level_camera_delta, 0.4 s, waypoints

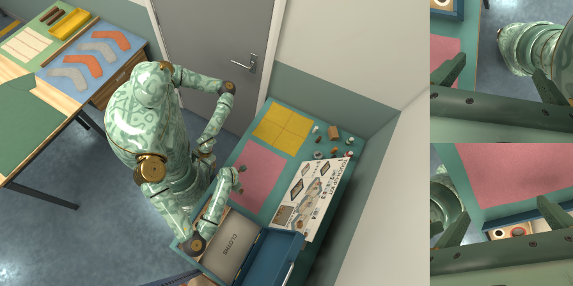R 11 1167 329, 5 99 9, 79 1 -61, 110. L -132 1167 432, -18 96 -23, -79 0 61, 110. Base. Camera 1288, -5 90 44, 100 6 0

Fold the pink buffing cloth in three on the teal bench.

R500500500500500500500 L500500500 B546477504
